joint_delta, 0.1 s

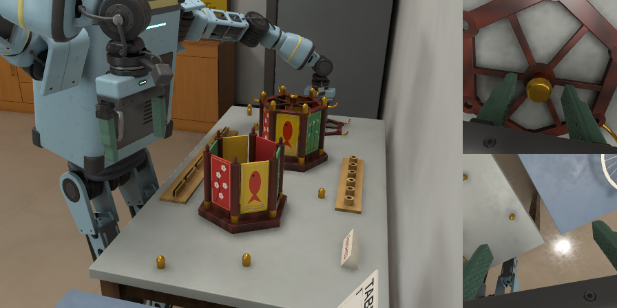R joints -17 128 27 105 121 -77 29, 412 -381 371, 0 0 -100, 0 -100 0, 110. L joints 70 75 -97 43 114 -60 -117, 311 751 40, 1 -1 -100, -98 -19 0, 50. Torso joints 509. Base. Camera 939 -935 690, -47 78 -42, 85 52 0

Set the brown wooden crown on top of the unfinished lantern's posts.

L476480505470519511484500 B500500500
